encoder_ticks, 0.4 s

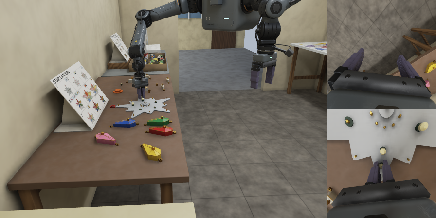R joints 76 39 -118 84 -52 -7 -130, 463 -281 21, 0 0 -100, 100 -8 0, 13. L joints -4 108 -17 129 -62 1 37, 300 450 244, 0 0 -100, 100 0 0, 94. Torso joints 666. Base. Camera 1183 987 545, -53 -75 -39, -81 59 -4
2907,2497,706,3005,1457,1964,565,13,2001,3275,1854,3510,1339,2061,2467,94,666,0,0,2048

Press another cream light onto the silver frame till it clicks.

2937,2516,716,3049,1424,1962,585,0,2001,3275,1854,3510,1339,2061,2466,94,666,0,0,2048
